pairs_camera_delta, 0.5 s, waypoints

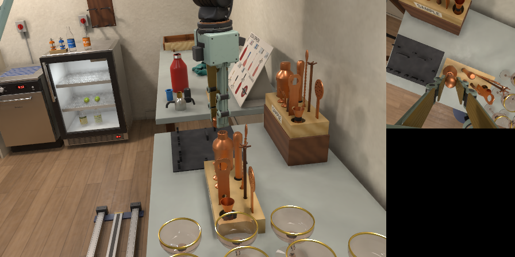R 74 -36 984, 8 90 42, 31 38 -87, 35. Camera 613, -8 -90 -43

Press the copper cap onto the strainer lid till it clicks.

position x=+12 y=+13 z=+13 rotation rx=+0.3 ry=-0.8 rz=-0.7 grip=-13
